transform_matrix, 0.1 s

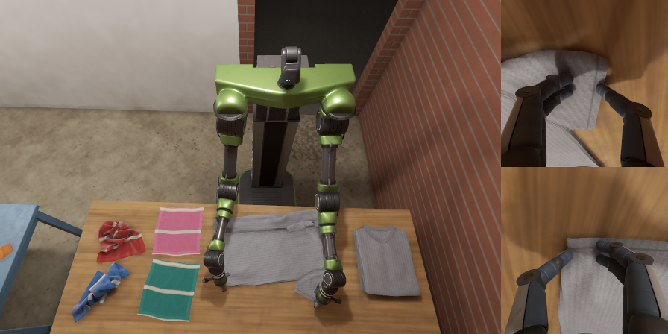R 686 -290 803, 0 0 -100, -96 -29 0, 33, tips 0 -26 145, 12 25 147, -12 24 146. L 770 196 800, 0 0 -100, 89 -45 0, 33, tips 0 26 146, 12 -24 146, -12 -25 147. Base. Camera 798 -151 2293, -46 1 -89, 1 100 0
right matrix: 0.294 -0.956 0.001 0.686 -0.956 -0.294 0.001 -0.290 -0.001 -0.001 -1.000 0.803; gripper: 0.033; thumb: 0.000 -0.026 0.145; index: 0.012 0.025 0.147; middle: -0.012 0.024 0.146
left matrix: 0.450 0.893 0.001 0.770 0.893 -0.450 0.001 0.196 0.001 0.001 -1.000 0.800; gripper: 0.033; thumb: 0.000 0.026 0.146; index: 0.012 -0.024 0.146; middle: -0.012 -0.025 0.147
base: 0.000 0.000 0.000

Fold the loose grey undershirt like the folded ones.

right matrix: 0.294 -0.956 0.002 0.685 -0.956 -0.294 0.001 -0.289 0.000 -0.002 -1.000 0.792; index: 0.012 0.025 0.146; middle: -0.012 0.025 0.146
left matrix: 0.450 0.893 0.000 0.769 0.893 -0.450 0.001 0.195 0.001 0.000 -1.000 0.785; thumb: 0.000 0.026 0.145
